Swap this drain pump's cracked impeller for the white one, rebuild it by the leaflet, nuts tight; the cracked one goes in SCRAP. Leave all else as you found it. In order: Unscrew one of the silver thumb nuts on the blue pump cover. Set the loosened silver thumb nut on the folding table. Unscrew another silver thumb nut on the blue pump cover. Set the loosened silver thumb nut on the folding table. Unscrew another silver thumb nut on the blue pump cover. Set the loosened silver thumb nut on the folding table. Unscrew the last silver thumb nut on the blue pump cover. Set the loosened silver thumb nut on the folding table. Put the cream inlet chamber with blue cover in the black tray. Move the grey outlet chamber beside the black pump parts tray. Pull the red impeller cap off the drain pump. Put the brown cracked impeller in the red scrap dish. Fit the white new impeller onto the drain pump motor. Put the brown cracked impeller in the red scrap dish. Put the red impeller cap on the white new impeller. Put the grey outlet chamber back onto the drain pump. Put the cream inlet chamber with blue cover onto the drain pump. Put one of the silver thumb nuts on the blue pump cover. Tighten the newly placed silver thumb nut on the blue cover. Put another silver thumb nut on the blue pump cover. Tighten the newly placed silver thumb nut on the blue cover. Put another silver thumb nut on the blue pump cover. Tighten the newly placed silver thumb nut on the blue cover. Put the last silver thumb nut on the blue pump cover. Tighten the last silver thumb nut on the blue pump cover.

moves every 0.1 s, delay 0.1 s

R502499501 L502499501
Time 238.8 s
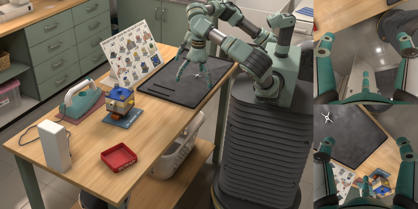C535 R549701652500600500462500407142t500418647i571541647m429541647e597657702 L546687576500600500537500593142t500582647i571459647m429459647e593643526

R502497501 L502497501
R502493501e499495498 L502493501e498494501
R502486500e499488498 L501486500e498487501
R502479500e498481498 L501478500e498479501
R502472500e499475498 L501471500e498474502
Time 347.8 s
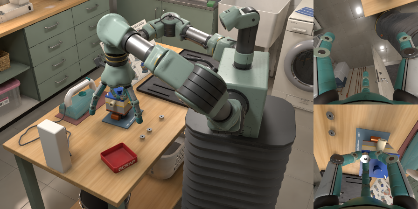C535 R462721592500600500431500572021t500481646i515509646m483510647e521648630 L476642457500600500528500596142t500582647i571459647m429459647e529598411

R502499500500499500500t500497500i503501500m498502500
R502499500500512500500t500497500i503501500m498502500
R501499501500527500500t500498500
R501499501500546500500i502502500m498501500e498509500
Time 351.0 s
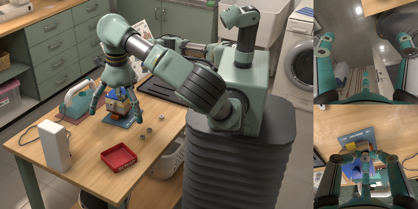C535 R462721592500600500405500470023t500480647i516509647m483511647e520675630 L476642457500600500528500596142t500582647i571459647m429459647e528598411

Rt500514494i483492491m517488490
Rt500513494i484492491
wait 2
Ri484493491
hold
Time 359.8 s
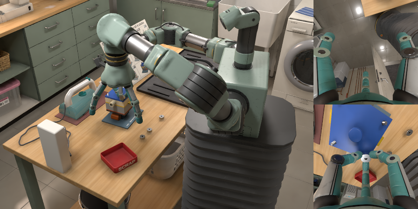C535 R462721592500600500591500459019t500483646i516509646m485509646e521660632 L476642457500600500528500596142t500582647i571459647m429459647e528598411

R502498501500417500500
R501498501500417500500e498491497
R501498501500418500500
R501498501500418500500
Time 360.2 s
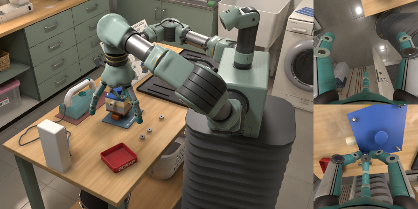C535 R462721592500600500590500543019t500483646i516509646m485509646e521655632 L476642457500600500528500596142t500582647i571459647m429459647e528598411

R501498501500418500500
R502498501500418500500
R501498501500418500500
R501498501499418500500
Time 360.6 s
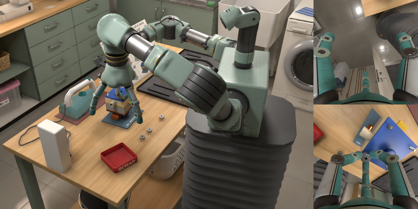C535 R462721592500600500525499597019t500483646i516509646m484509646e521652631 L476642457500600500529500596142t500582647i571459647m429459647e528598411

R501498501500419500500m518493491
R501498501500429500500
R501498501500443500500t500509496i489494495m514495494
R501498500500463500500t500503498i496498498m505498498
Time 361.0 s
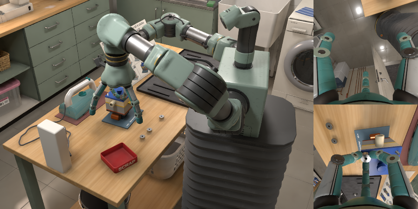C535 R462721592500600500447500585020t500482646i516509646m485509646e521649630 L476642457500600500528500596142t500582647i571459647m429459647e528598411

Rt500499500i500501500m499500500
Rt500498500i502501500m498501500
R502499500500499500500t500497500i503502500m498502500
R502499501500511500500t500496500i504502500m497502500
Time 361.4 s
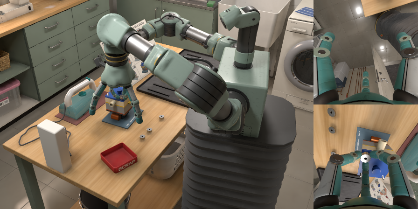C535 R462721592500600500428500570024t500480647i517510646m482510647e520647630 L476642457500600500528500596142t500582647i571459647m429459647e528598411

R502499501500526500500i503501500
R502499501500546500500i502501500m498501500
R502499500500563500500t500499500
R502499500500574500500t500499500i501501500m499501500
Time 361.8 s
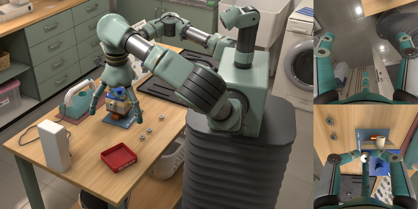C535 R462721593500600500451500587031t500476647i521511646m480512647e521648630 L476642457500600500528500596142t500582647i571459647m429459647e528598411

R501499500500579501500t500499500
R501499501500581501500e501515503
R501499501500582501500
R502499501500582500500
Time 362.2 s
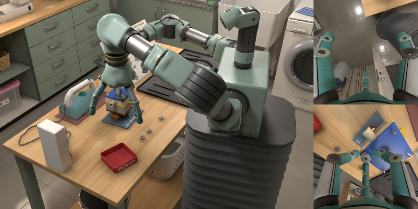C535 R462721592500600500531500595033t500476647i521512646m479512647e521651631 L476642457500600500528500596142t500582647i571459647m429459647e528598411

R502498501500582500500
R502498500500582500500
R501499500500582501500
R501499500500582501500
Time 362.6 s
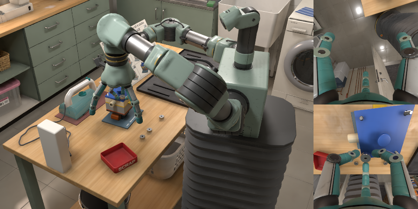C535 R462721593500600500592500538033t500476647i521512646m479512647e521655632 L476642457500600500528500596142t500582647i571459647m429459647e528598411

R502499500500583500500
R502499501500583500500
R502499501500583500500
R501499501500582500500
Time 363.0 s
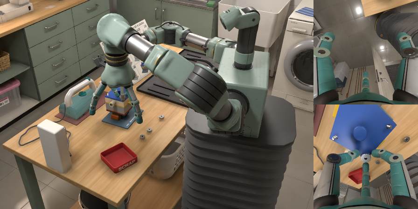C535 R462721592500600500589500454033t500476647i521512646m479512647e521659632 L476642457500600500528500596142t500582647i571459647m429459647e528598411

R501499500500582500500e499519498
R501499500500582500500
R501499500500582500500
R501499500500582501500
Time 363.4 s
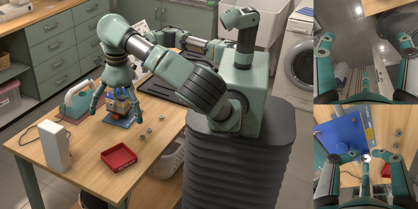C535 R462721592500600500522500402033t500475647i521512646m479512647e521664632 L476642457500600500528500596142t500582647i571459647m429459647e528598411

R502499500500582501500
R502499500500582501500
R502499501500580500500t500504500i497498500m504498500
R501499501500570500500t500505500i496498500m505497500
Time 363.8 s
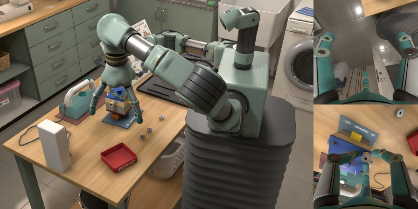C535 R462721592500600500440500420033t500476647i521512646m479512647e521669632 L476642457500600500528500596142t500582647i571459647m429459647e528598412

R501499501500556500500t500505500
R501499500500536500500t500505500i496498500m505497500
R502498500500520500500t500505500i496498500m505497500
Rt500501500i499500500m501499500
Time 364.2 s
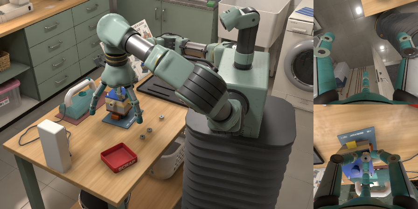C535 R462721593500600500406500466023t500481647i518510647m484510647e520673631 L476642457500600500528500596142t500582647i571459647m429459647e529598412

R502499500t500505497i494497497m507496496
Rt500510495i487493493m513492492
R501499500t500511494i486492492m514491491
Rt500509496i489494495m511493494
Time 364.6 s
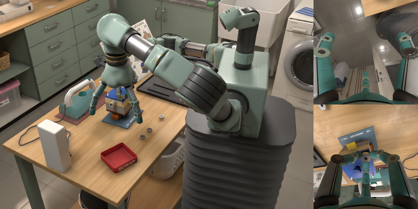C535 R462721593500600500404500470020t500482646i517509646m485509646e520674631 L476642457500600500528500596142t500582647i571459647m429459647e529598412

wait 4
R501498499
hold
hold
R501498499500488501500t500511495i487493493m513492493
R501498499500474500500t500512494i485492492m515491491
R501498499500453500500
R501498500500437500500m516492491
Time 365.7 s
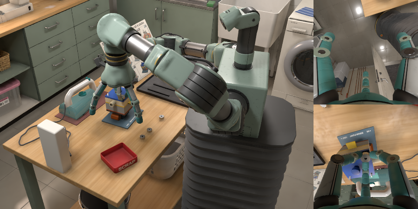C535 R462721592500600500408500462020t500482646i516509646m484508646e520673631 L476642457500600500528500596142t500582647i571459647m429459647e529598412

R501498500499426500500i486491492m517492491e501487502
R501498500499421500500t500513494i487491492m517493491
R501498500500419500500
R501498500500418500500
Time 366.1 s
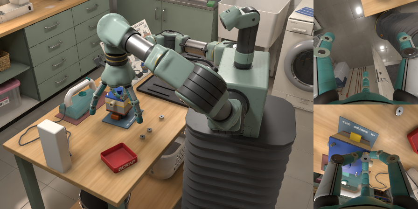C535 R462721592500600500454500411020t500482646i516509646m484508646e521669631 L476642457500600500528500596142t500582647i571459647m429459647e528598411

R501498500500418500500
R501498500500418500500
R501498500500418500500
R501498500500418500500
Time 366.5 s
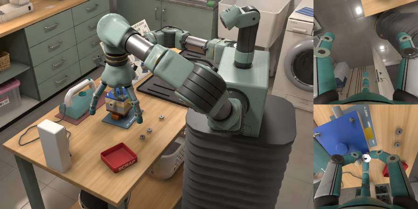C535 R462721592500600500538500407020t500482646i517509646m485508646e521663632 L476642457500600500529500596142t500582647i571459647m429459647e528598411

R501498500500417500500
R502498500500417500500
R502498500499418500500
R502498500500418500500i484491492
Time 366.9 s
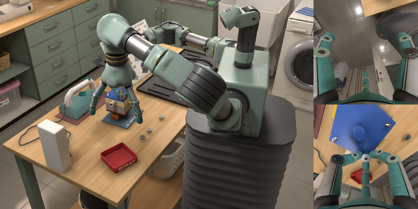C535 R462721592500600500595500469020t500483646i517509646m485509646e520658632 L476642457500600500528500596142t500582647i571459647m429459647e528598411

R501498500500418500500e500491498
R501498500500418500500
R501498500500418500500
R501498500500418500500
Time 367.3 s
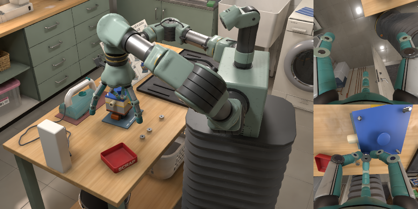C535 R462721592500600500585500553019t500483646i517510646m485509646e521654631 L476642457500600500528500596142t500582647i571459647m429459647e528598411

R501498500500417500500
R501498500500417500500
R501498501500417500500
R501498501500420500500
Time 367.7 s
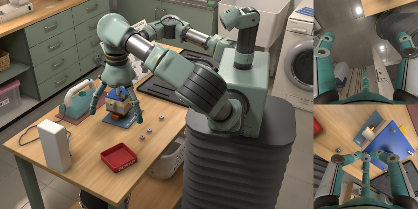C535 R462721592500600501514500599020t500483646i517510646m485509646e520651631 L476642457500600500528500596142t500582647i571459647m429459647e528598412

R501498500500430500500
R501498500500444500500
R501497500500463500500
R501496500
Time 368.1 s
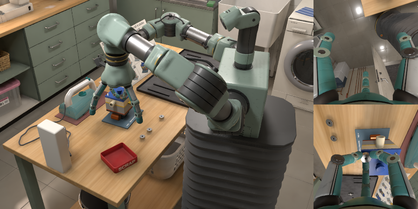C535 R462721592500600500441500581019t500483646i516509646m485509646e521648630 L476642457500600500528500596142t500582647i571459647m429459647e528598412

hold
hold
hold
hold
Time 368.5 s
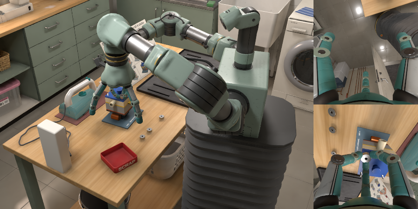C535 R462720592500600500428500569019t500483646i516509646m485509646e521647630 L476642457500600500528500596142t500582647i571459647m429459647e528598412

R501494500
R501489500
R502479500
R505473499
R515472498
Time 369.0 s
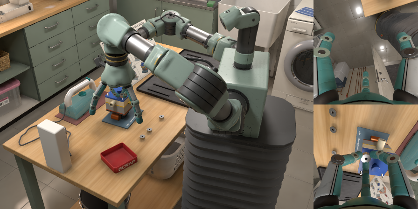C535 R462718592500600500428499569019t500483646i516509646m485509646e521645630 L476642457500600500528500596142t500582647i571459647m429459647e528598412

R527477497
R543491495
R557506493
R568524491
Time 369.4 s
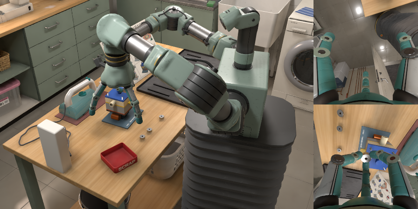C535 R468711591499600501428499569019t500483646i517509646m485509646e525640633 L476642457500600500528500596142t500582647i571459647m429459647e529598411

R573537490
R570547491
R562553491
R547556493t500511495i484491491
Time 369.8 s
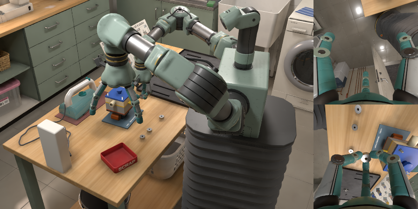C535 R489720588499600501428499569019t500483646i517509646m485509646e532645641 L476642457500600500528500596142t500582647i571459647m429459647e528598412

R532557495
R519557497
R510556498
R505552499
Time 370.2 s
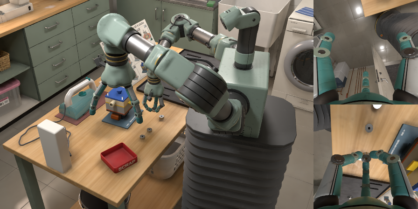C535 R501738587500600501428499570019t500483646i516509646m485509646e534656644 L476642457500600500528500596142t500582647i571459647m429459647e528598412

R502546500499500500500
R502535501
R501525501500499500500t500508496i487493493m512493494
Rt500503499i496498498m504498498
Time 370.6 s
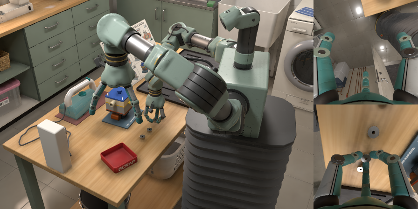C535 R501753586500600500428500570019t500483646i516509646m485509646e532667643 L476642457500600500528500596142t500582647i571459647m429459647e528598412

R501506500500500500500t500499500i501500500m499500500
Rt500498500i502501500m498501500
Rt500497500i503501500m498502500
Rt500497500i503502500m497502500
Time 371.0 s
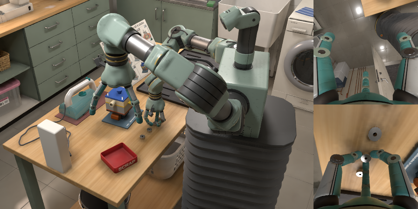C535 R501757586500600500428500569023t500481646i518510646m483510647e532669643 L476642457500600500528500596142t500582647i571459647m429459647e528598412

hold
Rt500498500i501501500m497501500
Rt500498500
Rt500498500
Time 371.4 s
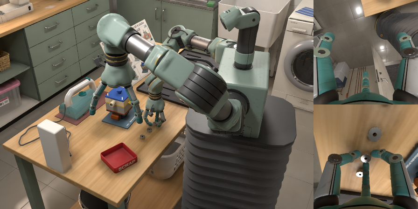C535 R501757586500600500428500569031t500477646i521512646m480512647e532669643 L476642457500600500528500596142t500582647i571459647m429459647e528598412

hold
hold
R501500500
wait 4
R502494501
R502489501t500496500i504502500m496502500
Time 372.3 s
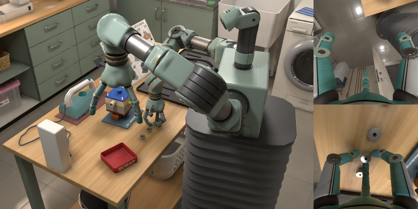C535 R501757586500600500428500569032t500476646i521512646m479512647e532669643 L476642457500600500528500596142t500582647i571459647m429459647e528598412

R501478501t500487500i511507500m489506500
R500467501500502501500t500480500i518510500m482510500
R499455501500508501500t500475500i522513500m478513500
R496447502500515500500t500474500i524514500m476514500
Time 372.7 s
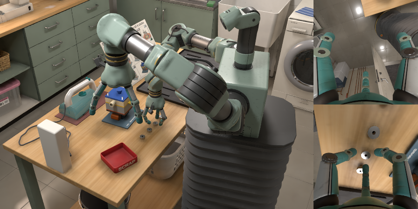C535 R501752587500600500428500570054t500464647i530517646m470517647e532666643 L476642457500600500528500596142t500582647i571459647m429459647e528598412

R492442504500526500500t500473500i525514500m475514500
R489441506500536500500t500479500i523513500m477513499
R486440507500545500500t500484499m485509499
R485442508500550500500
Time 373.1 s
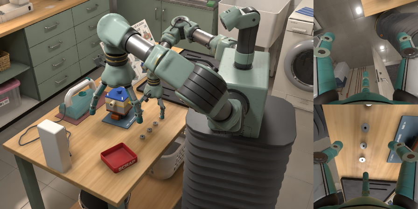C535 R499736587499600500445500584121t500431647i559534647m441534647e535657645 L476642457500600500528500596142t500582647i571459647m429459647e528598412

R483448508500552500500t500496500
R483457508500553500500
R483469508500554500500
R483480508500554500500
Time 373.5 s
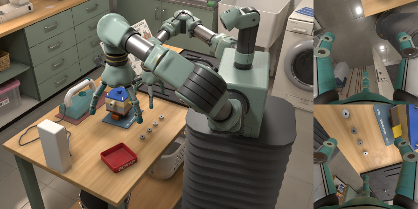C535 R494720590499600500496500600138t500423647i567538647m434538647e536650645 L476642457500600500528500596142t500582647i571459647m429459647e528598412

R483489508500554500500
R483495509500554500500
R482498509500554500500
R483499509500554500500
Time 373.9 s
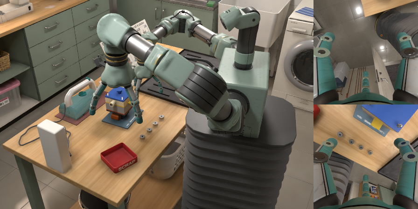C535 R488715592500600500551500586138t500423647i567538647m434538647e535650645 L476642457500600500528500596142t500582647i571459647m429459647e528598412

R482499508500553501500
R483499508500553500500
R483499508500553501500
R483499509500554500500
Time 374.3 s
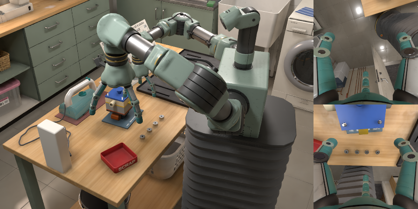C535 R482715595500600500589500545138t500423647i567538647m434538647e533653644 L476642457500600500528500596142t500582647i571459647m429459647e528598412

R483499508500554501500
R482499508500554500500e490514493
R483499508500554500500
R483499508500554500500
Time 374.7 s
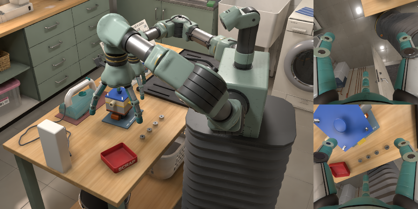C535 R477715597500600500599500489138t500423647i567538647m434538647e531656642 L476642457500600500528500596142t500582647i571459647m429459647e528598412

R483499509500554501500
R483499509500554501500
R483499509500554500500
R483499508500554500500
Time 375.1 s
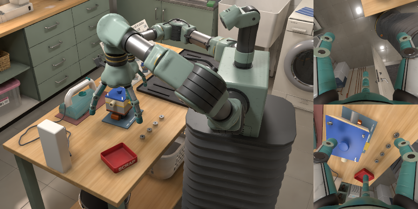C535 R471715600500600500577500437138t500423647i567538647m434538647e529659640 L476642457500600500529500596142t500582647i571459647m429459647e528598411

R483499508500554500500
R483499508500554500500
R483499508500554500500
R483498508500553500500
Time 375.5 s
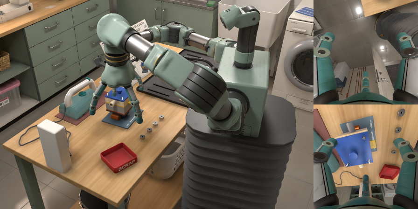C535 R465715602500600500530500405138t500423647i567538647m434539647e526662638 L476642457500600500529500596142t500582647i571459647m429459647e528598411

R484499508500549500500
R486499507501544501500
R490499506501534501500
R493499504500524501500
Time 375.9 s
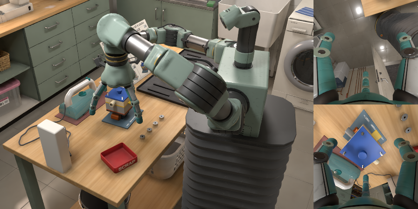C535 R460715605500600500477500403138t500423647i567538647m434539647e523664635 L476642457500600500528500596142t500582647i571459647m429459647e528598411

R497499502500514500500
hold
hold
hold
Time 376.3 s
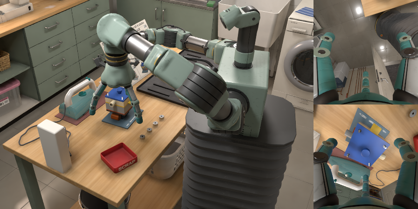C535 R458715606500600500457500410138t500423647i567538647m434539647e522665634 L476642457500600500528500596142t500582647i571459647m429459647e528598411

hold
R501502501
R501506501
R501514501
R501522501
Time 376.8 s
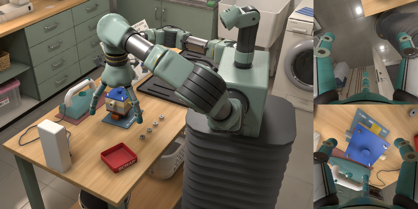C535 R458715606500600500456500410138t500423647i567538647m434539647e522665633 L476642457500600500528500596142t500582647i571459647m429459647e528598411

R501527500
R502529500
R502524500
R502518500
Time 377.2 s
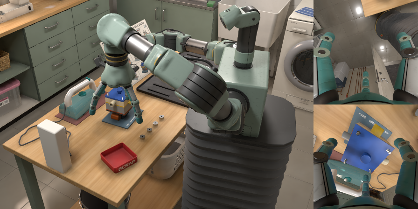C535 R457723606500600500457500410138t500423647i567538647m434539647e522670633 L476642457500600500528500596142t500582647i571459647m429459647e528598411

hold
hold
hold
Rt500505500i497498500m504498500
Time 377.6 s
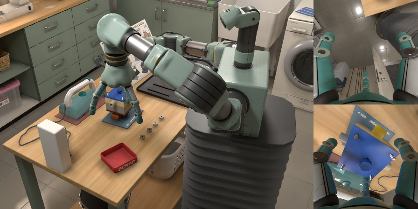C535 R458728606500600500457500410138t500423647i567538647m434539647e523673633 L476642457500600500528500596142t500582647i571459647m429459647e528598411

Ri496498500m504497500
Rt500505500m504497500
R501499501i497498500m504497500
Rt500502500i497498500m504498500
Rt500502500i497498500m504498500
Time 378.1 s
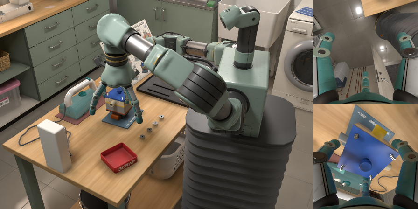C535 R458728606500600500457500410125t500429647i562536647m440535647e523673633 L476642457500600500528500596142t500582647i571459647m429459647e528598411

Rt500502500i497498500m504498500
Rt500503500i497498500m504498500
Rt500503500i501501500m500501500
Rt500503500m500501500
Rt500503500
